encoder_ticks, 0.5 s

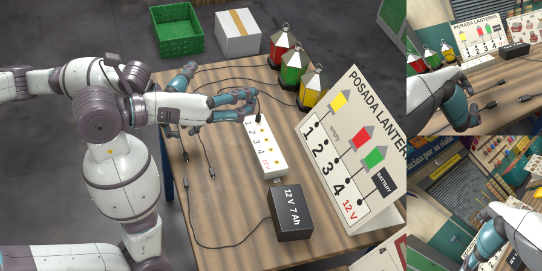R joints 78 0 -17 134 -12 -106 95, 698 -72 553, 81 55 -20, 56 -83 1, 119, tips 21 -14 152, 30 130 154, 6 130 155. L joints 51 49 -27 114 50 -64 36, 710 220 52, 3 -32 -95, -99 13 -8, 12, tips 24 -35 133, 26 -81 135, 9 -54 93. Torso joints 451. Base. Camera 438 -676 1164, 23 60 -76, 94 -34 1
2933,2049,1853,3570,1910,844,3130,119,21,-14,152,30,130,154,6,130,155,2627,2603,1745,3348,2615,1322,2456,12,24,-35,133,26,-81,135,9,-54,93,451,0,0,2048

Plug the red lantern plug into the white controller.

2933,2049,1853,3570,1910,843,3130,119,21,-14,152,30,130,154,6,130,155,2613,2599,1762,3327,2663,1319,2487,12,23,-35,133,26,-81,136,9,-54,93,451,0,0,2048
